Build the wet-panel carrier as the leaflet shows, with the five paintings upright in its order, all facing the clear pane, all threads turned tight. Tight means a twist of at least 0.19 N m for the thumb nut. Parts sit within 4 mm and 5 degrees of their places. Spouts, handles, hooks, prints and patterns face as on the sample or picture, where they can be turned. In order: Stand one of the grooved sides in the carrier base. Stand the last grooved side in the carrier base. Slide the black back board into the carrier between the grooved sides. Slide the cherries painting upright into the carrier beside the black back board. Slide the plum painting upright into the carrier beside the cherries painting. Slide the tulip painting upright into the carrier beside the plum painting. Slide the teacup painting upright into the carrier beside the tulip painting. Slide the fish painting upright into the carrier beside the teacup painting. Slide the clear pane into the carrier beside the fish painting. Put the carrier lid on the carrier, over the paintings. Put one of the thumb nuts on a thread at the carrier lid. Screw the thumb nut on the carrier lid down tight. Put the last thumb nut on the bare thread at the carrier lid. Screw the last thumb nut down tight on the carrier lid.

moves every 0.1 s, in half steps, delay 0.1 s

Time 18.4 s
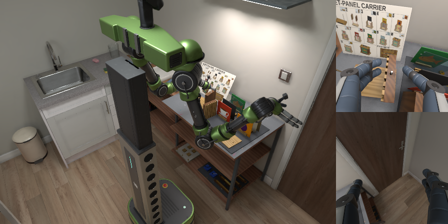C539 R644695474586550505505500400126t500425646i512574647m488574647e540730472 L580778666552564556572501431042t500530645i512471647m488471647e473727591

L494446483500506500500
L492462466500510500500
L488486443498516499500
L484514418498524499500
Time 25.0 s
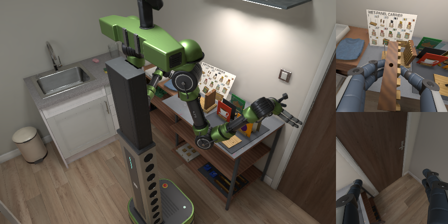C539 R644695474586550505505500400126t500425646i512574647m488574647e540730472 L521753660557565551567499426022t500520644i512481646m488481647e446733564

L463448571502490501500
L476464546
L486480524
L492488510501498498500
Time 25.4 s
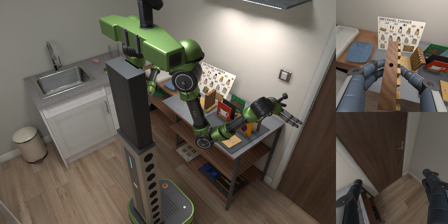C539 R644695475586550505505500400126t500425646i512574647m488574647e540730472 L515746671554565554571500429022t500520644i512481646m488481647e449733573

hold
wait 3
Lt500471486i500526488m500527487
hold
hold
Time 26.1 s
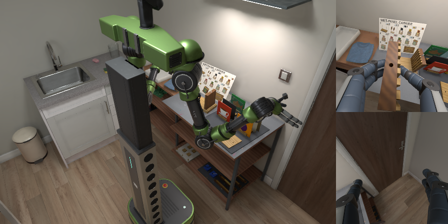C539 R644695475586550505505500400126t500425646i512574647m488574647e540730472 L515745672554564554571500430022t500520644i512481646m488481646e449733574

B503500500
B511500499
B524501498
B536501497
B544501497
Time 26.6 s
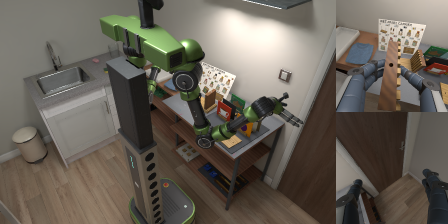C539 R647694477587550504505500400126t500425646i512574647m488574647e547730478 L519744674554564554571500429022t500520644i512481646m488481646e456733580

B549501497
L505502503 B552501497
B550501496
B544501496
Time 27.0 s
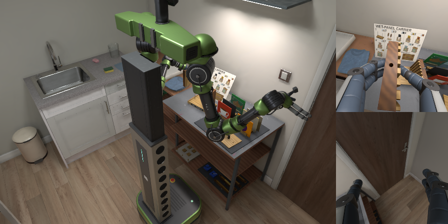C539 R663695489586550503504500400126t500425646i512574647m488574647e559730487 L536745687554565554570500429022t500520644i512481646m488481646e469733590

B535501497
B524500499
B512500499
hold
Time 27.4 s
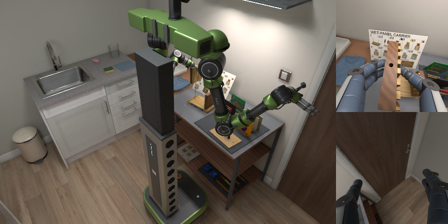C539 R676696497586550503503500400126t500425646i512574647m488574647e571730497 L551745697555565553570500428022t500520644i512481646m488481646e482733600

hold
hold
hold
hold
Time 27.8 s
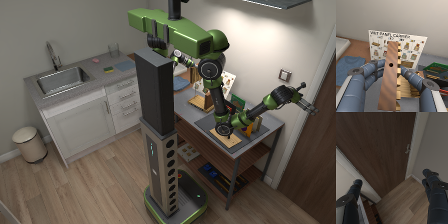C539 R674695496587550503503500400126t500425646i512574647m488574647e571730496 L549744696555564553570500428022t500520644i512481646m488481646e482733600

hold
hold
hold
hold
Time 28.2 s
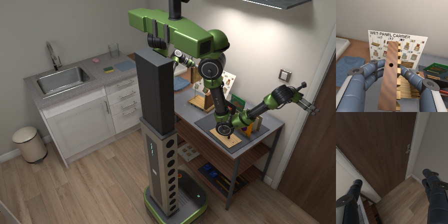C539 R676695497586550503503500400126t500425646i512574647m488574647e571730497 L551745697555565553569500428022t500520644i512481646m488481646e482733600

Lt500472487i500527488
hold
hold
hold
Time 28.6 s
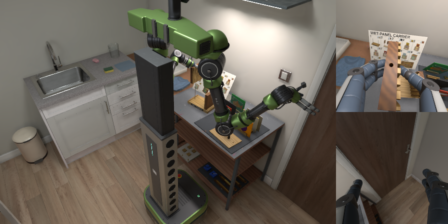C539 R675695496586550503503500400126t500425646i512574647m488574647e571730497 L550745696555564553570500428022t500520644i512481646m488481646e482733600

L497496501502496501500
L495494502503494502500
L493500501
L494508499
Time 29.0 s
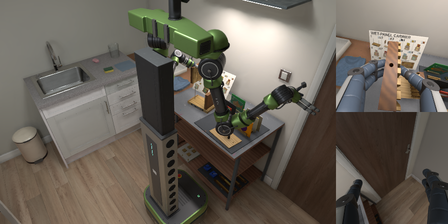C539 R676695497586550503503500400126t500425646i512574647m488574647e571730497 L550745697554564554571501429022t500520644i512481646m488481646e482733600

L497510498499498502500
hold
L498500499
hold
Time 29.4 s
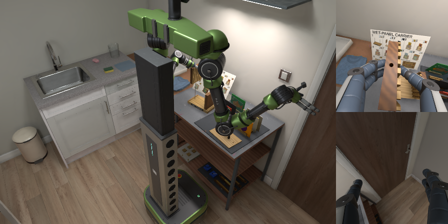C539 R675695496586550503503500400126t500425646i512574647m488574647e571730497 L550746697552565555572502430022t500520644i512481646m488481646e482733599

hold
hold
hold
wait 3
L497506498501500498500
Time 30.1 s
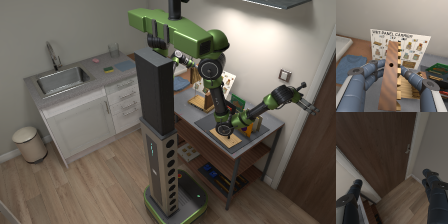C539 R675695497586550503503500400126t500425646i512574647m488574647e571730497 L550746697552565555572502430022t500520644i512481646m488481646e482733599

L497516498501502498500
L495522497
L494522499
L496520500
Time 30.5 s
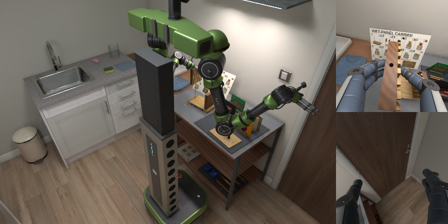C539 R675695497586550503503500400126t500425646i512574647m488574647e571730497 L550749697553564555571501430022t500520644i512481646m488481646e482733599

L497518498
L498516499
L497512498
L497508498
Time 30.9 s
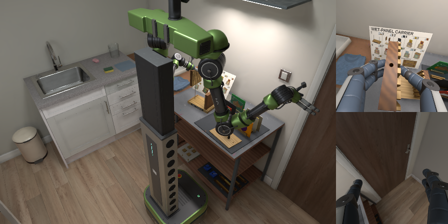C539 R675695497586550503503500400126t500425646i512574647m488574647e571730497 L550753697553564555571501430022t500520644i512481646m488481646e482733598

hold
hold
hold
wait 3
L498514499
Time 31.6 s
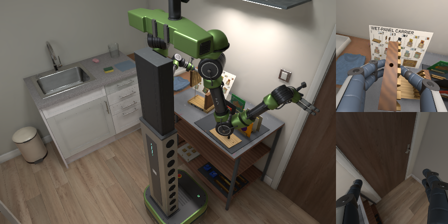C539 R675695497586550503503500400126t500425646i512574647m488574647e571730497 L549753697553564555571501430022t500520644i512481646m488481646e482733598

L498532499
L498554499
L497566498501500498500
L497578498
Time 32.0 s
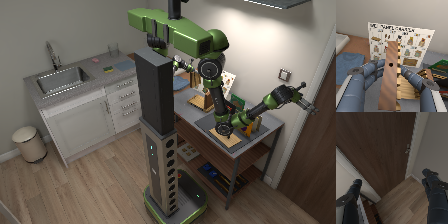C539 R675695496586550503503500400126t500425646i512574647m488574647e571730497 L550760697553564555571501430022t500520644i512481646m488481646e481733597

L498578499
L498578499
L497578498
L497578498
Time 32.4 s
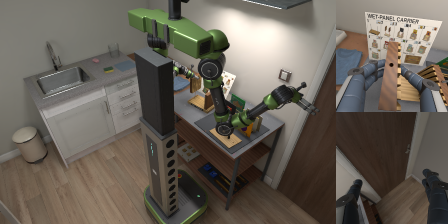C539 R675695497586550503503500400126t500425646i512574647m488574647e571730497 L550774697554564555571501430022t500520644i512481646m488481646e481733596

L497578498
L498576499498500499500
L497572498
L497558498
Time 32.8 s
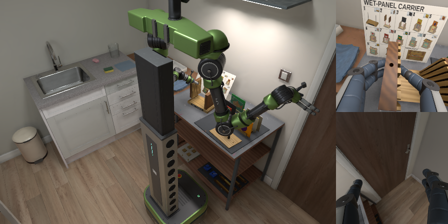C539 R675695496586550503503500400126t500425646i512574647m488574647e571730497 L550786697554564555571500430022t500520644i512481646m488481646e482733598

L497542498
L498528499
L497520501502500501500
L497516501
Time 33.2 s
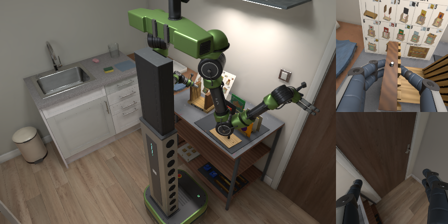C539 R675695496586550503503500400126t500425646i512574647m488574647e571730497 L550793697554564555571500430022t500521644i512481646m488481646e482733599

L497510501
hold
hold
hold
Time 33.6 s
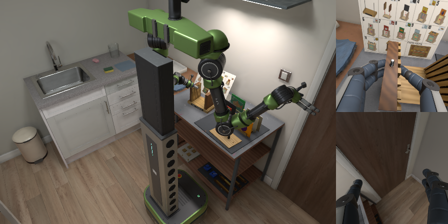C539 R675695496586550503503500400126t500425646i512574647m488574647e571730497 L550794697554564555571501430023t500521644i512481646m488481646e482733600

L496500500t500478491i500520491m500521491
Lt500492498i500507498m500507498
Lt500501500i500499500m500499500
Lt500502500i500498500m500498500
Lt500502500i500497500m500497500
Lt500503500i500496500m500496500
Lt500509500i500491500m500491500
Lt500510500i500492500m500492500
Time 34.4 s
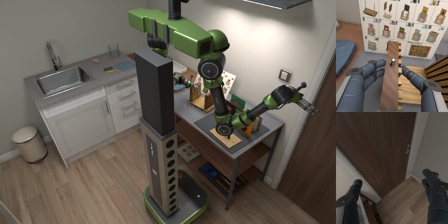C539 R675695496586550503503500400126t500425646i512574647m488574647e571730497 L549794697554564555571501430032t500526645i512477646m488477647e482733600

Lt500506500i500494500m500494500
Lt500501501i500497500m500497500
L498496499
L498486499
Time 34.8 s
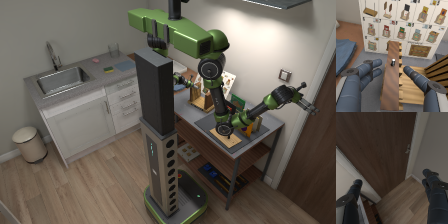C539 R675695496586550503503500400126t500425646i512574647m488574647e571730497 L549794697554564555571501430046t500533645i512470647m488470647e482733600

L498470499t500499500
L498448499
L498434499
L498434499
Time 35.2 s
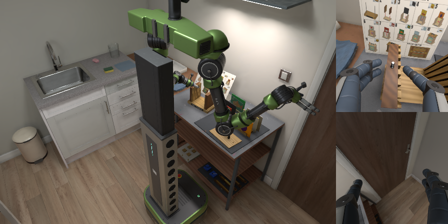C539 R675695497586550503503500400126t500425646i512574647m488574647e571730497 L549791697554564555571501430045t500532646i512470647m488470647e482733599

L498444499
L498464499
hold
hold
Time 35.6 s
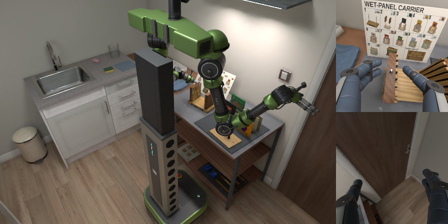C539 R675695496586550503503500400126t500425646i512574647m488574647e571730497 L549781697554564555571501430045t500532646i512470647m488470647e481733597

hold
hold
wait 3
L498482499t500491500i500508500m500508500
L498464499502500501500t500488500i500512500m500512500
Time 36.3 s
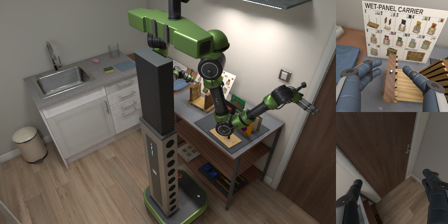C539 R675695496586550503503500400126t500425646i512574647m488574647e571730497 L549780697554564555571501430042t500530646i512471647m488471647e481733597

L503444499505504503500t500488500i500512500m500512500
L510438499510508503500t500492497i500506498m500506498
L522450498519516506500t500497500i500502500m500503500
L533470498525522509500t500493498i500505499m500505499
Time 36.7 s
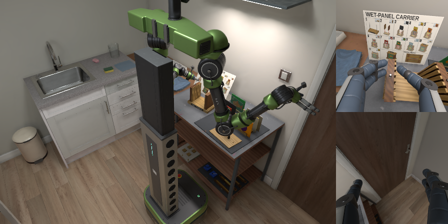C539 R675695496586550503503500400126t500425646i512574647m488574647e571730497 L551771697555562556568506427019t500518644i512482646m488482646e481733596

L540486497533528511500t500485494i500512496m500512496
L545492498534530512500t500499500i500501500m500502500
L545496498537532512500t500506503i500497502m500497502
L545496498537532512500t500509504
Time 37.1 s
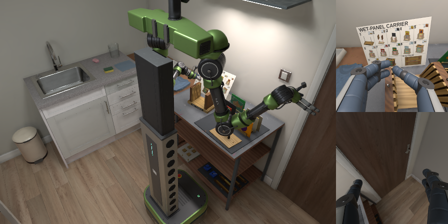C539 R675695497586550503503500400126t500425646i512574647m488574647e571730497 L558770697560555558555524420010t500513644i512486645m488486645e482733598

L546498496537532512500
L544498495536532513500i500499500
L545498493534534512500m500499500
L544498490534534512500
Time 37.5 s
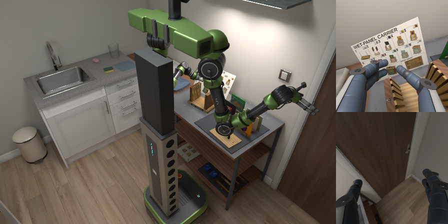C539 R675695496586550503503500400126t500425646i512574647m488574647e571730497 L566769696567548557538544419017t500518645i512483647m488483647e484733601

L545498489534534512500
L544498488535534511500
L543500485535534511500
L544500483534536510500
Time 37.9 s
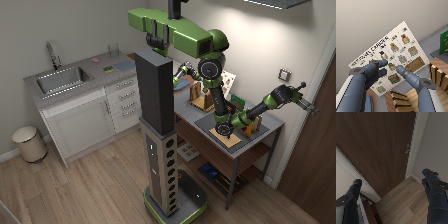C539 R675695496586550503503500400126t500425646i512574647m488574647e571730497 L574769694574541552520561424018t500518645i512483646m488483647e486733603

L545500481533536511500
L543500480533536511500
L542502478533536511500
L541502475533536511500
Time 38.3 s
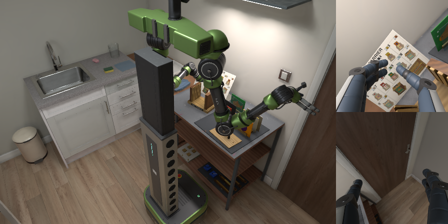C539 R675695496586550503503500400126t500425646i512574647m488574647e571730497 L581769691582537544501575434018t500518645i512483646m488483647e488732605

L542500473534536510500
L543502472531538510500
L543502469531538510500
L541502468531538510500
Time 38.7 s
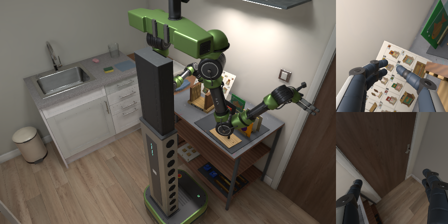C539 R675695496586550503503500400126t500425646i512574647m488574647e571730497 L588770687587535534486584448018t500518645i512483646m488483647e490732607

L539502467531538510500
L536504468531538510500
L535504467528540511500
L533504466528540511500
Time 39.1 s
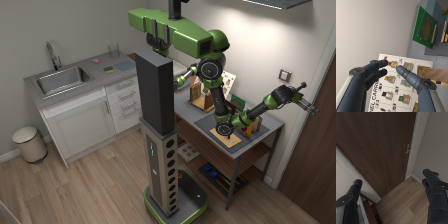C539 R675695496586550503503500400126t500425646i512574647m488574647e571730497 L595770681591535521472591468018t500518645i512483646m488483647e492731608

L533504466528540511500
L531504465528540511500
L529504464528540511500
L528504463526540510500
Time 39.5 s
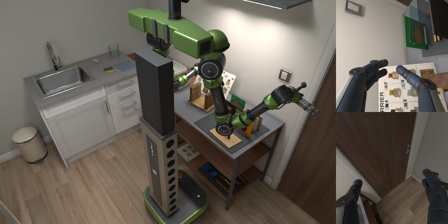C539 R675695496586550503503500400126t500425646i512574647m488574647e571730497 L601771674592540505461592493018t500518645i512483646m488483647e496731611

L526504462526540510500
L524506461526540510500
L522506460526540510500
L521504462526542510500
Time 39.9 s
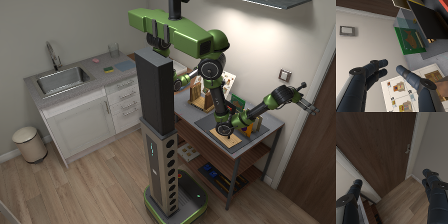C539 R675695496586550503503500400126t500425646i512574647m488574647e571730497 L605773668589545491457589516018t500518645i512483646m488483647e499730611

L520504461526542510500
L519504462525542512500
L517506461525542512500
L516504463525542512500
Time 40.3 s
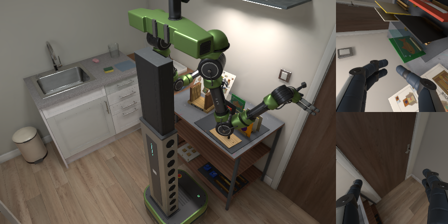C539 R675695496586550503503500400126t500425646i512574647m488574647e571730497 L608774661582553477458582539018t500518645i512483646m488483647e503729612

L515504465525540512500
L512502466525540512500
L511502467525540512500
L510502469525542512500
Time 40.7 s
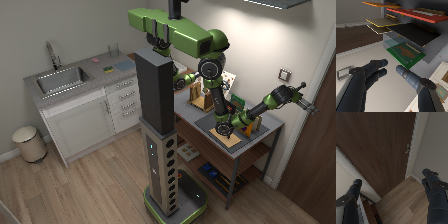C539 R676695496586550503503500400126t500425646i512574647m488574647e571730497 L611775655572562468464572559018t500518645i512483646m488483647e506728612

L509502468524542514500
L508502470524542514500
L507502472524542514500
L506500473524542514500
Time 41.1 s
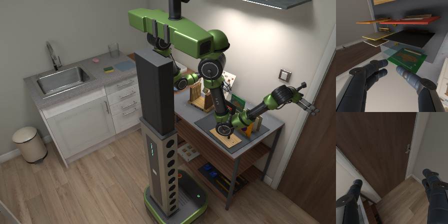C539 R676695496586550503503500400126t500425646i512574647m488574647e571730497 L612775651560570462473562574018t500518645i512483646m488483647e509727612

L503500474524542514500
L501500473523542515500
L502500476523542515500
L501500478523542515500
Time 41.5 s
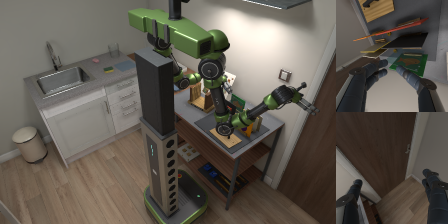C539 R676695496586550503503500400126t500425646i512574647m488574647e571730497 L613776646543581460490548587018t500518645i512483646m488483647e514725612

L501500478522542514500
L500500479522540514500
L502498480523540515500
L501500482523540515500
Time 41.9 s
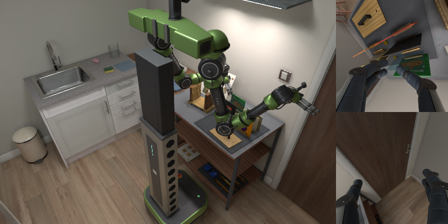C539 R676695496586550503503500400126t500425646i512574647m488574647e571730497 L613776643527589463507537593018t500518645i512483646m488483647e518724611

L503500483523542517500
L502500485523542517500
L503500486524540518500
L502500488524540518500
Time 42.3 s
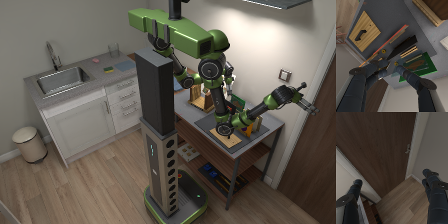C539 R676695496586550503503500400126t500425646i512574647m488574647e571730497 L613777640510595471526526593018t500518645i512483646m488483647e522722609

L502500488524540518500
L503500490523540517500
L502502492523540517500
L504502493523540517500
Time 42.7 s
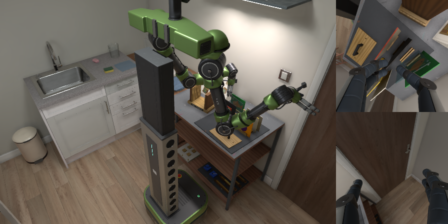C539 R676695496586550503503500400126t500425646i512574647m488574647e571730497 L614777639495598483544518588018t500518645i512483646m488483647e526721608

L503500495524540518500
L503500495524540518500
L503502495524540518500
L503502495524540518500
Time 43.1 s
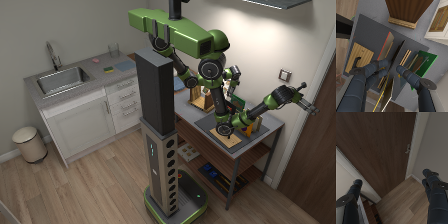C539 R676695496586550503503500400126t500425646i512574647m488574647e571730497 L614778638483598499561512578018t500518645i512483646m488483647e529719605

L503502495524540518500
L503502495523538517500
L502500497516526511500
L498500499510514508500
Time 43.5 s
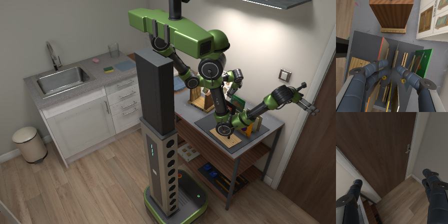C539 R676695496586550503503500400126t500425646i512574647m488574647e571730497 L615778638475596514574509566018t500518645i512483646m488483647e530719603

hold
L497500501502502501500
hold
hold
L497514498503506502500
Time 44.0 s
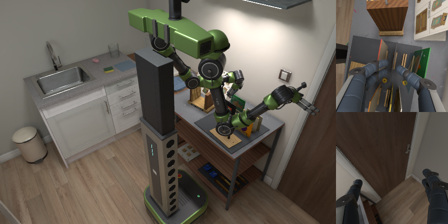C539 R676695496586550503503500400126t500425646i512574647m488574647e571730497 L615778638474595518577509563018t500518645i512483646m488483647e531718602

L497532498509512505500
L497546498508512507500
L498548499
L498534499502504501500
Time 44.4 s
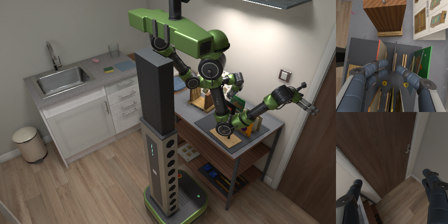C539 R676695496586550503503500400126t500425646i512574647m488574647e571730497 L615783638472593523580509560018t500518645i512483646m488483647e532718602

hold
hold
hold
hold
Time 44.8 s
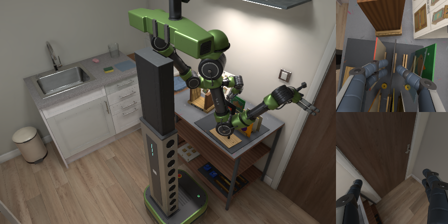C539 R676695496586550503503500400126t500425646i512574647m488574647e571730497 L615787638473593523580509559018t500518645i512483646m488483647e532718601

R496498500
L497500501
hold
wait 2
L496510503
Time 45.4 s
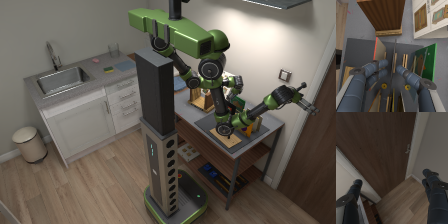C539 R676695496586550503503500400126t500425646i512574647m488574647e571730497 L615787638473593523580509559018t500518645i512483646m488483647e532718601

L495522502498500499500
L496534503
L496540503
L496538503
